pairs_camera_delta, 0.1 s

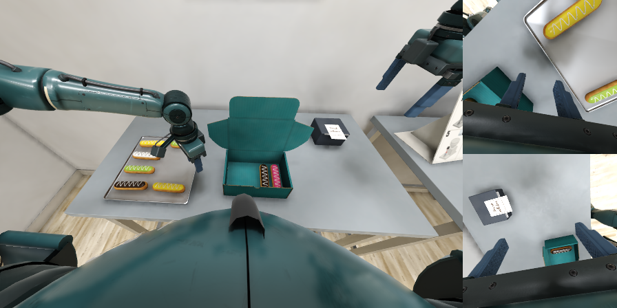R 401 -138 374, 0 64 77, -7 77 -64, 110. L -120 30 509, 1 65 76, -61 -60 51, 46. Base. Head 4 50. Camera 521, 0 -64 -77

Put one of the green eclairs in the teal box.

R: position x=+0 y=+0 z=+0 | L: position x=-43 y=-23 z=+29 rotation rx=+0.0 ry=+9.0 rz=+11.4 | base forward=+0 left=+0 turn_left=+0.0
